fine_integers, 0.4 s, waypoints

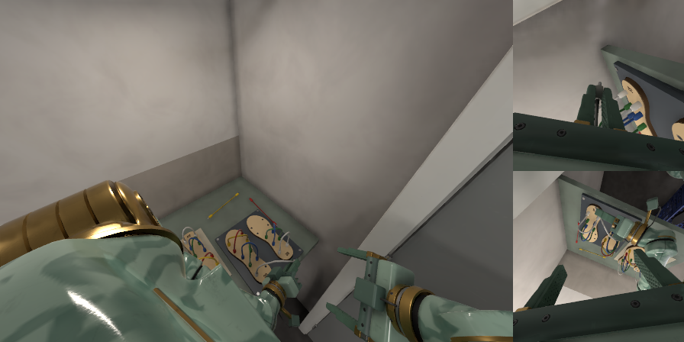R 310 37 306, 18 63 -76, -83 -32 -46, 100. L 367 156 79, 95 12 -29, -30 61 -73, 11. Base. Head 46 39. Camera 90 61 707, 54 56 -63, 72 -70 0
31009,3690,30553,-21069,12450,2306,10000,36717,15563,7858,-9048,16715,-5065,1065,0,0,0,7988,6816

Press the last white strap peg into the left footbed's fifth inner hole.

31019,3698,30552,-21069,12452,2304,10000,34532,20178,8238,-10929,17572,-450,6,-2,-2,1,7981,6818
